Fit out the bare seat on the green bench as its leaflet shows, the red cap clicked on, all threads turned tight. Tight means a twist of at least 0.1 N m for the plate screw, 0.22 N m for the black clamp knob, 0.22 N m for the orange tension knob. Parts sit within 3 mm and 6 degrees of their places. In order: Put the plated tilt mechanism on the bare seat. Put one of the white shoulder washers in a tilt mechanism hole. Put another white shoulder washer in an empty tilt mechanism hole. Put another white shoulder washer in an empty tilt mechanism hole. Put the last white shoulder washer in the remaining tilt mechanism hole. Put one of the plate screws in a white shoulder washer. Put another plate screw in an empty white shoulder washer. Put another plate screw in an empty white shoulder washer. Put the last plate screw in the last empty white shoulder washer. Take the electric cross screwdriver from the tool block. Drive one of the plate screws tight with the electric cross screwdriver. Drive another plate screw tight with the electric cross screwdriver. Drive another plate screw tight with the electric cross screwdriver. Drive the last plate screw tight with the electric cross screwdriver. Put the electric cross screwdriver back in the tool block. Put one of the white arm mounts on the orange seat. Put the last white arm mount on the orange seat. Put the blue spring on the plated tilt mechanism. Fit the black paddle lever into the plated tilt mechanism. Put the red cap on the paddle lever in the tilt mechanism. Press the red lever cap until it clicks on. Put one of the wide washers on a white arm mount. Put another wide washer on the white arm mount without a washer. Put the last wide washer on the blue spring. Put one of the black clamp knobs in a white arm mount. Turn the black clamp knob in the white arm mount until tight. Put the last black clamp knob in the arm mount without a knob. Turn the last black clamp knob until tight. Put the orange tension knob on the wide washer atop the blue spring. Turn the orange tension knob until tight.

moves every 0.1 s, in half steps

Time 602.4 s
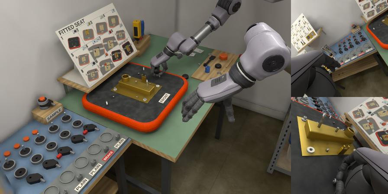C538 R511709563497600498402497479000t515538608i521551609m505544564r488541558l473539552e602620590 L538622387498600492597500475096t515512623i526395624m505394625r484394622l460398603e629613406

R500506500
R500502500
hold
hold
Rt501502499i500497498m500501500r500501500
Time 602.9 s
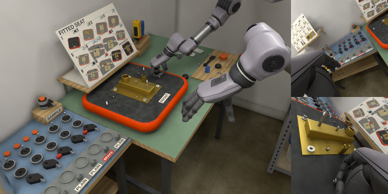C538 R511709563497600498402497479000t515538607i521551609m505544564r488541558l473539552e601620590 L538622387498600492597500475096t515512623i526395624m505394625r484394622l460398603e629613406

Rt500501500i500499500m500501500
Rt500499500i500501500m500499500r500499500
Rm500499500r500499500
Rt500499500i500501500
Rt500498500i500502500
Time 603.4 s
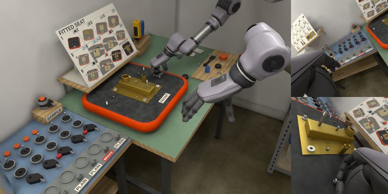C538 R511709563497600498402497479000t515537607i521552609m505543564r488541558l473539552e601620590 L538622387498600492597500475096t515512623i526395624m505394625r484394622l460398603e629613406

Rt500496500i500503500
Rt500493500i501509500m500500503r500500502l500499502
Rt500492501i501510500m500500506r500499505l500499504
Rt501495501m500500506r500499506l500499505
Rt500499500m500500506r500500505l500500504
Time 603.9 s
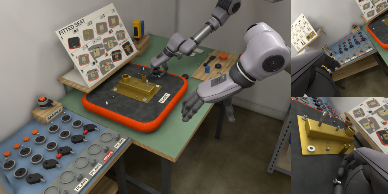C538 R511709563497600498402497479009t515529608i522562609m505543570r489540562l473538556e601620590 L538622387498600492597500475096t515512623i526395624m505394625r484394622l460398603e629613406

Rt500501500m500500504r500500504l500500503
R500498500
R500492500
R500486500505500503500m500500501
R500486500511498506500
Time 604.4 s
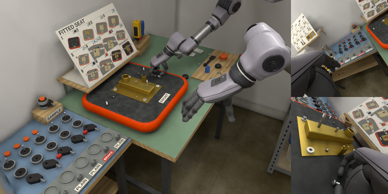C538 R510708563496600499402496479009t515530608i522563609m505543574r489540566l473538559e602620590 L538622387498600492597500475096t515512623i526395624m505394625r484394622l460398603e629613406

R500490500518496509500
R498490500522496512500
R500490500525494514500
R500490500523494514500
R500490500518496513500
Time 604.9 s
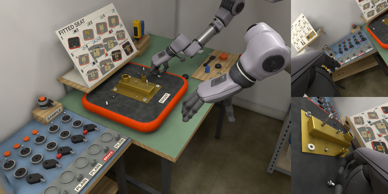C538 R510705564485597519404491473009t515530608i522563609m505543574r489540566l473538559e605620587 L538622387498600492597500475096t515512623i526395624m505394625r484394622l460398603e629613406

R500492500516498509500
R500496500509498507500
R500498500505498505500
hold
hold
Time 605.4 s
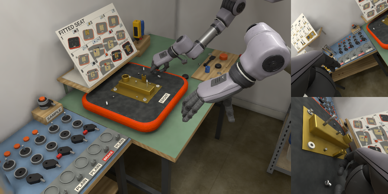C538 R510703564479594527405487471009t515530608i522563609m505543574r489540566l473538559e606619586 L538622387498600492597500475096t515512623i526395624m505394625r484394622l460398603e629613406

hold
hold
R500502500507500503500
R502502498514498508500t501503499i500497499m500500498r500500499l500500499
R503504495518496511500t500501500i500499500m500501500r500500501l500500501
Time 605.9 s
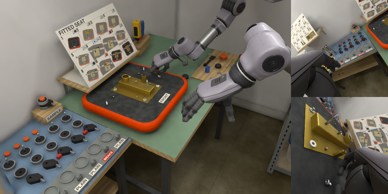C538 R510704564475591533406486469007t516531608i522562609m505543573r489540566l473538559e606620586 L538622387498600492597500475096t515512623i526395624m505394625r484394622l460398603e629613406

R505506495520496513500t500501500i500499500r500501500
R505506495523498514500t500503499i500497499m500500498r500500498l500500499
R505506495523498516500t500499500i500500501m500500501r500500499l500499500
R503506495523498516500t500502499i500498499m500500499l500500499
R503508495521498515500t500499501i500501501m500500502r500500502l500500501
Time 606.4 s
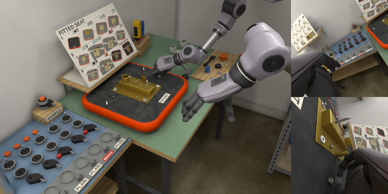C538 R511705564463578551409480463005t516532607i522560609m505544573r489540565l473538559e605621582 L538622387498600492597500475096t515512623i526395624m505394625r484394622l460398603e629613406

R505508495521498515500m500500501r500500501
R505506495521498515500
R504506497519498515500
R502508498517498513500
R502514498510498508500
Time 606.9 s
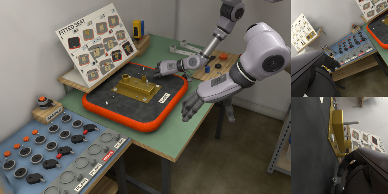C538 R511706563452562562413475458006t516532608i522561610m505544574r489540566l473538560e603624577 L538622387498600492597500475096t515512623i526395624m505394625r484394622l460398603e629613406

R502518498505500503500
R500512500
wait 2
Rt502501501i500498500
Rt501505501i499495500
Rt501505500
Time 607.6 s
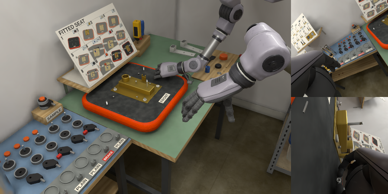C538 R511708563452561563413475458004t514533608i522559610m505544574r489540566l473538560e601625576 L538622387498600492597500475096t515512623i526395624m505394625r484394622l460398603e629613406

Ri499495500
Rt501498500i500497500
Rt501499499i500499499m500500499l500500499
R503504504i500500499m500500498r500500499
Rt501501499i500499499r500500498
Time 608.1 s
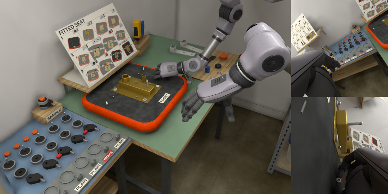C538 R511708563452561563413475458001t515534608i522557609m505544573r489540566l473538559e601625576 L538622387498600492597500475096t515512623i526395624m505394625r484394622l460398603e629613406

Rt500501500l500500499
hold
hold
hold
R502502502
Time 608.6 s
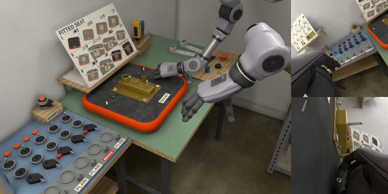C538 R511708563452561563413475458001t515535608i522557609m505544573r489540564l473538558e601625576 L538622387498600492597500475096t515512623i526395624m505394625r484394622l460398603e629613406

R502500502
R502498502
R502496502m500500499
hold
R500496500
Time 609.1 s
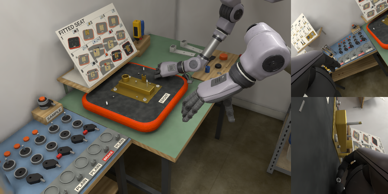C538 R511707563452561563413475458000t515535608i522556609m505544572r489540564l473538558e601625576 L538622387498600492597500475096t515512623i526395624m505394625r484394622l460398603e629613406

R500494500
R500496500
hold
hold
R498486500
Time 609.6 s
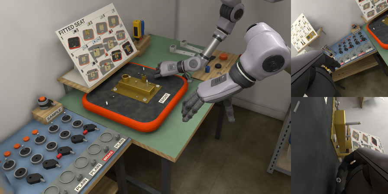C538 R511706563452561563413475458000t515535608i522556609m505544572r489540564l473538558e602624576 L538622387498600492597500475096t515512623i526395624m505394625r484394622l460398603e629613406

R498472500498502498500
R492466499493508495500
R486464498491514493500
R478466500486520492500
R476474500484524489500
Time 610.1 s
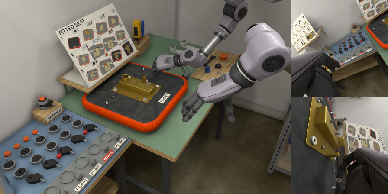C538 R508698563463570562407477471000t515535608i522556609m505544572r489540564l473538558e606623575 L538622387498600492597500475096t515512623i526395624m505394625r484394622l460398603e629613406

R473480499482526489500
R473484499480526491500
R476488500480526491500
R474488500481528493500
R474490500479528494500
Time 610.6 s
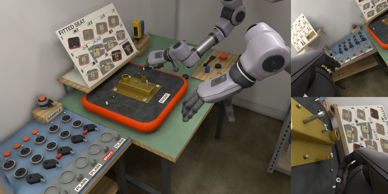C538 R502695563484583553402482498000t515535608i522556609m505544572r489540564l473538558e602626569 L538622387498600492597500475096t515512623i526395624m505394625r484394622l460398603e629613406

R474490500479528496500
R476492502479528496500
R476494500479528498500
R476496502480526499500
R476496502478526500500
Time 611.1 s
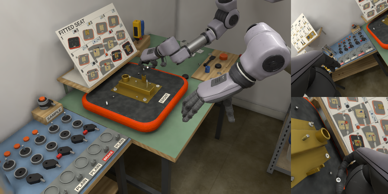C538 R496694563498593537404487526000t515535608i522556609m505544572r489540564l473538558e594628567 L538622387498600492597500475096t515512623i526395624m505394625r484394622l460398603e629613406

R476496502478528502500
R476496502478530504500
R478498504478528504500
R478500504478528504500
R478500502479528506500
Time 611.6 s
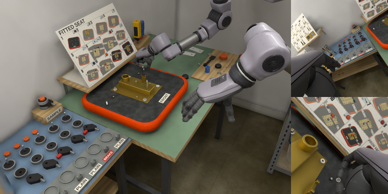C538 R490693563501599516415493553000t515535608i522556609m505544572r489540564l473538558e586630569 L538622387498600492597500475096t515512623i526395624m505394625r484394622l460398603e629613406

R478502502479530508500
R478502502479530510500
R478502504480530512500
R480504501482528511500
R480506501482530511500
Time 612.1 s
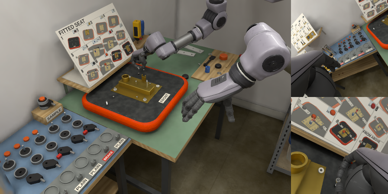C538 R484694563494600498433497575000t515535608i522556609m505544572r489540564l473538558e581631570 L538622387498600492597500475096t515512623i526395624m505394625r484394622l460398603e629613406

R480506501482530513500
R480506503482530515500
R482510501485530517500
R482512499485530517500
R482514499487530517500
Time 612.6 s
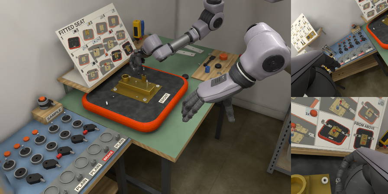C538 R478697563476596487458502591000t515535608i522556609m505544572r489540564l473538558e577631570 L538622387498600492597500475096t515512623i526395624m505394625r484394622l460398603e629613406

R482516501487530518500
R484518499489528518500
R487520498491524516500
R492520499493516509500
R494518501497510507500
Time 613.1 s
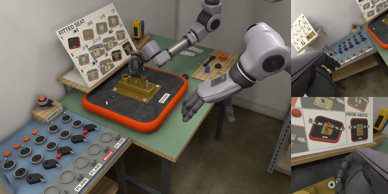C538 R474702562461591485477506597000t515535608i522556609m505544572r489540564l473538558e573631567 L538622387498600492597500475096t515512623i526395624m505394625r484394622l460398603e629613406

R496514501
R498508500498502502500
hold
hold
R500500500
hold
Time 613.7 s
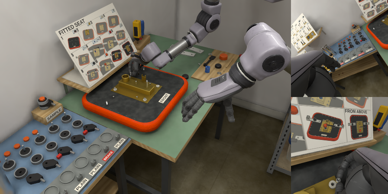C538 R474703563460590485479506597000t515535608i522556609m505544572r489540564l473538558e572631566 L538622387498600492597500475096t515512623i526395624m505394625r484394622l460398603e629613406

hold
R489508498
R481516495
R485514496
R496510499
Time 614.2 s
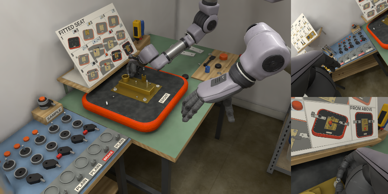C538 R471706562459590485479506597000t515535608i522556609m505544572r489540564l473538558e569632565 L538622387498600492597500475096t515512623i526395624m505394625r484394622l460398603e629613406

hold
hold
hold
R502504500
R500508500
R500508500
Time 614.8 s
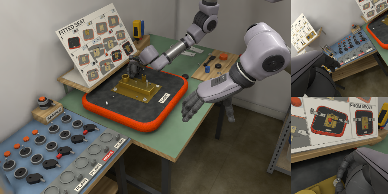C538 R471707562460590485479506597000t515535608i522556609m505544572r489540564l473538558e568632564 L538622387498600492597500475096t515512623i526395624m505394625r484394622l460398603e629613406

R500506500
R500504500
hold
hold
hold
Ri500499500
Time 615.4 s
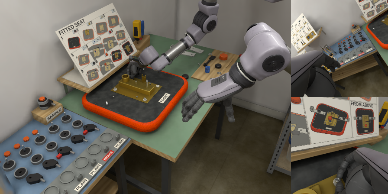C538 R471708562460590485479506597000t515535608i522556609m505544572r489540564l473538558e568632564 L538622387498600492597500475096t515512623i526395624m505394625r484394622l460398603e629613406

Rt500499500i500501500
hold
Rt500498500i500502500
Rt500498500i500502500
Rt500496500i500504500
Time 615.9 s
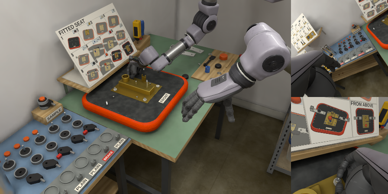C538 R471708562460590485479506597003t515533608i522558609m505544572r489540564l473538558e568632564 L538622387498600492597500475096t515512623i526395624m505394625r484394622l460398603e629613406

Rt500498500i500505500
hold
Rm500500501r500500501
Rt500499501m500500502l500500501
hold
Rr500500501
Rm500500501l500500501
Rr500500501
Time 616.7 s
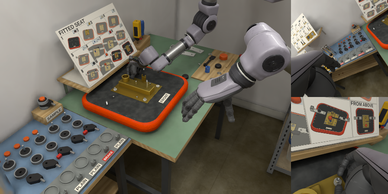C538 R471708562460590485479506597008t515530608i522563609m505544574r489540565l473538559e568632564 L538622387498600492597500475096t515512623i526395624m505394625r484394622l460398603e629613406

R500488500
R502470500
R516454497502494498500
R539442493501480494500
R559446492501470494500
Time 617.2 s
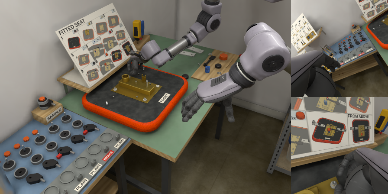C538 R475699561462591483473506596008t515530608i522563609m505544574r489540566l473538560e575631567 L538622387498600492597500475096t515512623i526395624m505394625r484394622l460398603e629613406

R566460495503466493500
R560474496503464491500
R552480497503462491500
R547484504503462493500
R542488509503464493500
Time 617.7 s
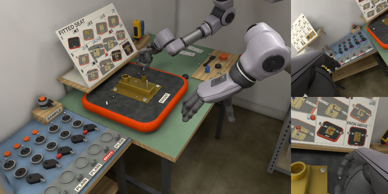C538 R491691560476594475443507582008t515530608i522563609m505544574r489540566l473538560e593627576 L538622387498600492597500475096t515512623i526395624m505394625r484394622l460398603e629613406

R535492512505464493500
R525494516505464493500
R520496519505462493500
R514498524505464495500
R507498529505464495500
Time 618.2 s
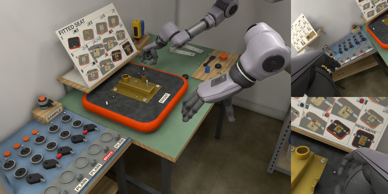C538 R498690564490596474419507558008t515530608i522563609m505544574r489540566l473538560e598622589 L538622387498600492597500475096t515512623i526395624m505394625r484394622l460398603e629613406

R500500533507462495500
R492502536507462495500
R486504539505464495500
R483508542506466497500
R479510542508468499500
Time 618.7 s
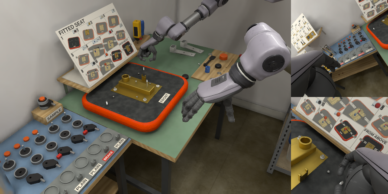C538 R496691574503598479404508528008t515530608i522563609m505544574r489540566l473538560e590614607 L538622387498600492597500475096t515512623i526395624m505394625r484394622l460398603e629613406

R482512536506474497500
R484512527504482497500
R489510516502490500500
R495506505
hold
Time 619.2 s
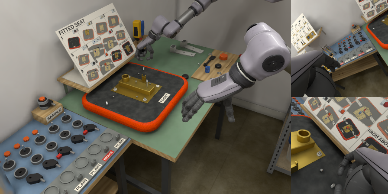C538 R493694581507598483401509513008t515530608i522563609m505544574r489540566l473538560e584611613 L538622387498600492597500475096t515512623i526395624m505394625r484394622l460398603e629613406

hold
B499500499
B492503493
B480507483
B467512471
B455517460
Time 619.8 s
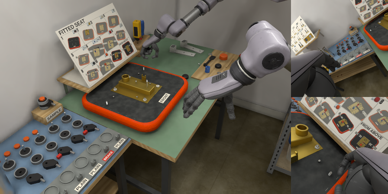C538 R504693587506598483402509518008t515530608i522563609m505544574r489540566l473538560e597611615 L540622391497600492596500470096t515512623i526395624m505394625r484394622l460398603e631613406

B447521453
B445522452
B448521454
B454518458
B462514466
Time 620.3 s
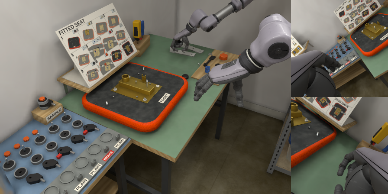C538 R549694605503598482407509535008t515530608i522563609m505544574r489540566l473538560e644611617 L550622406496600492589500454096t515512623i526395624m505394625r484394622l460398603e642613405

B474509477
B489504490
hold
R494498501
hold
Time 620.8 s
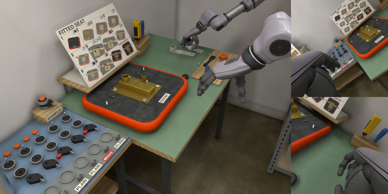C538 R559693608502598482408509539008t515530608i522563609m505544574r489540566l473538560e656611616 L552622409496600492587500451096t515512623i526395624m505394625r484394622l460398603e645613404

hold
hold
hold
R505504503502492500500t501499500
R511510504504484499500
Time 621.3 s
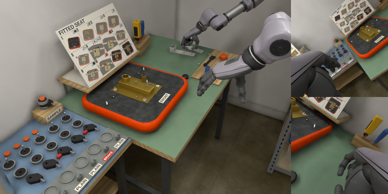C538 R560694609503599483407509535008t515530608i522563609m505544574r489540566l473538560e656611617 L553622409496600492587500451096t515512623i526395624m505394625r484394622l460398603e645613404

R517516507506476497500
R522522508506470497500
R522524512506468499500
R524524512508466499500
R524524510508466499500
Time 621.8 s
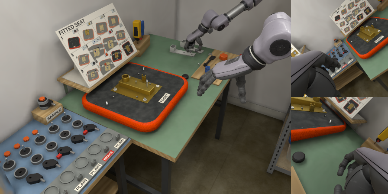C538 R566700612508599491401509508009t516529608i522563609m505544574r489540566l473538560e656609619 L553622409496600492587500451096t515512623i526395624m505394625r484394622l460398603e645613405

R524524510508464499500
R524524510508464499500
R526526510508466501500
R526526510506466501500
R526526510506466501500
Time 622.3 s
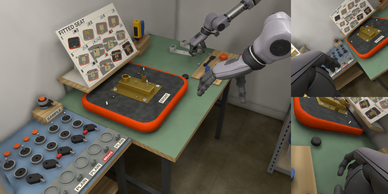C538 R573707615510600501403509476009t516529608i522563609m505544574r489540566l473538560e656607620 L553622409496600492587500451096t515512623i526395624m505394625r484394622l460398603e645613405

R520524511506470501500
R517522507506476501500
R511518504504482501500
R507514503502488500500
R504508501
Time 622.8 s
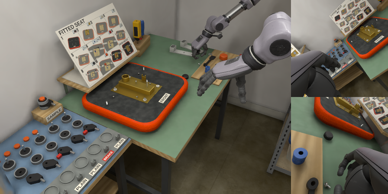C538 R576712616508599507409510460009t516529608i522563609m505544574r489540566l473538560e655608621 L553622409496600492587500451096t515512623i526395624m505394625r484394622l460398603e645613405

R502504502500498500500
R502502500500498500500
hold
hold
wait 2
R502518498500494500500t500502500i500499501
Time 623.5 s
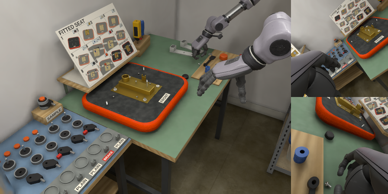C538 R577712616508599507409510459009t516529608i522563609m505544574r489540566l473538560e654608620 L553622409496600492587500451096t515512623i526395624m505394625r484394622l460398603e645613405

R503536495500490500500i500499500m500500499r500500499l500500499
R505544491500488500500i500499500m500499500r500500501l500499500
R505542491500490500500m500500501r500500501l500500501
R501534496500494500500m500500501r500500501l500500501
R500524498
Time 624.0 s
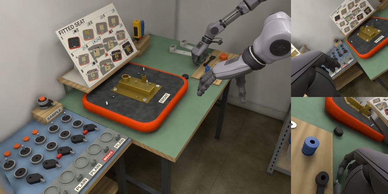C538 R577723615507599507413510451006t516531609i522562609m505543575r489540567l473537560e649614615 L553622409496600492587500451096t515512623i526395624m505394625r484394622l460398603e645613405

R500512500r500500499
hold
Rt500499500
hold
hold
R502502500
hold
R502502500t500498501
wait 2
Rt500502501i500497500
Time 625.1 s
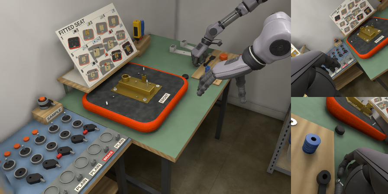C538 R577724615507599507413510451006t515532608i522562609m505543575r489540566l473537560e648615614 L553622409496600492587500451096t515512623i526395624m505394625r484394622l460398603e645613405

Rt500504500i500495500
hold
R500502500t500503500i499495500
Rt500503500i499495500
Rt501499500i500499500m500500499l500500499
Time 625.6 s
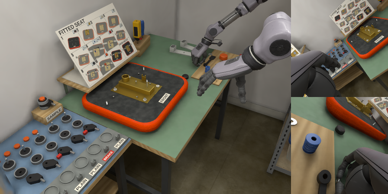C538 R577724615507599507413510451000t515535609i522555610m505543575r489540566l473537560e648615614 L553622409496600492587500451096t515512623i526395624m505394625r484394622l460398603e645613405

Rt501500499i500500499m500500497r500500498l500500498
Rt501503499i500498499r500500497l500500497
Rm500500497r500500497
Rm500500497r500500497l500500498
Rm500500497r500501498l500501498
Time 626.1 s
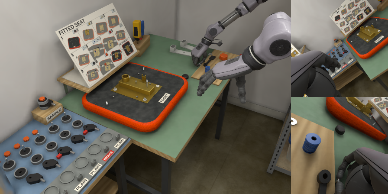C538 R577724615507599507413510451000t515536608i522555609m505544570r489540562l473538557e648615614 L553622409496600492587500451096t515512623i526395624m505394625r484394622l460398603e645613405

hold
hold
R500496500
R500492500
R500488500
R498480498
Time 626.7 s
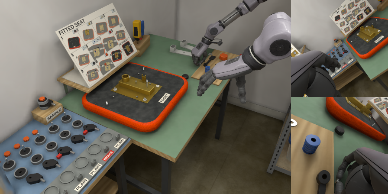C538 R577723615507599507413510451000t515536608i522555610m505544569r489541561l473538555e649614615 L553622409496600492587500451096t515512623i526395624m505394625r484394622l460398603e645613405

R490468492
R481458483
R457454465498500502500
R434454446497500505500
R420462435497500505500i500498499r500500499
